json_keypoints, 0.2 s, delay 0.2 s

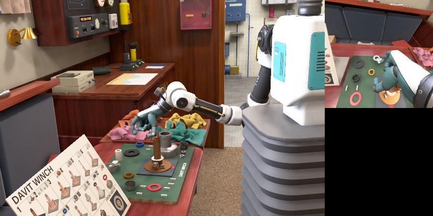R 488 -302 187, 29 38 -88, 80 -61 0, 33, tips 15 13 110, 15 80 110, 6 43 74, -10 40 66, -21 39 60. Base. Camera 478 971 677, -6 -96 -28, -100 7 -4
{"arm": {"points": [452.8, -347.1, 292.3, 466.7, -285.4, 186.9, 509.2, -317.8, 187.1], "thumb": [15.4, 13.3, 109.6], "index": [15.2, 80.0, 110.3], "middle": [6.1, 43.4, 74.1], "ring": [-9.9, 40.2, 65.8], "little": [-21.1, 39.2, 59.7]}, "base": [0.0, 0.0, 0.000]}

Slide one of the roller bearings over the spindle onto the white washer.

{"arm": {"points": [503.3, -289.2, 232.8, 504.1, -228.8, 125.7, 551.9, -252.9, 125.8], "thumb": [15.5, 13.2, 109.7], "index": [15.0, 80.0, 110.2], "middle": [6.1, 43.4, 74.2], "ring": [-10.0, 40.3, 65.4], "little": [-21.7, 39.3, 59.6]}, "base": [-0.1, 0.0, 0.000]}
